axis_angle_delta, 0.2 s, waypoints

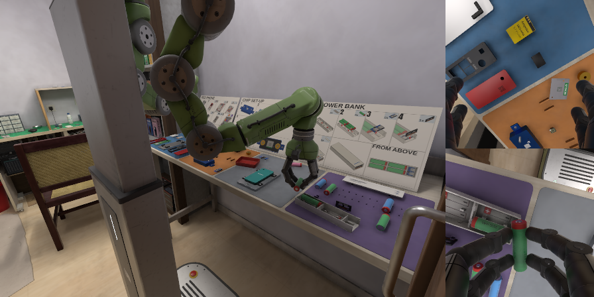R 301 -345 67, 0 1 -100, -23 97 1, 12, tips 18 -14 146, 18 14 146, -18 14 146, -18 -14 146. L 411 344 137, 0 0 -100, 81 -59 0, 126, tips 18 74 147, 18 -74 147, -18 -74 147, -18 74 147. Base. Camera -280 -604 409, 65 68 -34, 71 -70 -6

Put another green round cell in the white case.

right position: -0.2 -3.0 -0.2; rotation: -0.02 0.01 1.00 22.5; gripper: 0.0; thumb: 0.0 0.8 -0.3; index: 0.0 -1.2 -0.5; middle: 0.0 -1.3 -0.5; ring: 0.0 1.3 -0.5
left position: 0.0 0.0 0.0
base: 0.0 0.0 0.0
